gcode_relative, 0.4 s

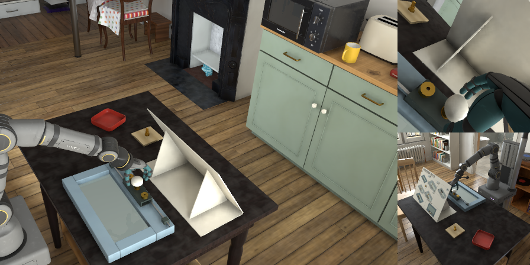R 514 -59 838, 0 0 -100, 100 -2 0, 54, tips 13 6 104, 20 72 105, 5 72 105. Base. Camera 7 -1019 1851, 50 63 -59, 81 -58 8

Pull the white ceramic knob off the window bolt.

G91 G1 X-0.3 Y-0.4 Z-1.0 A0.0 B0.0 C0.0 S46.7
M100 (thumb) -0.2 6.2 0.3
M100 (index) 0.1 -6.1 0.0
M100 (middle) 0.0 -5.0 0.1
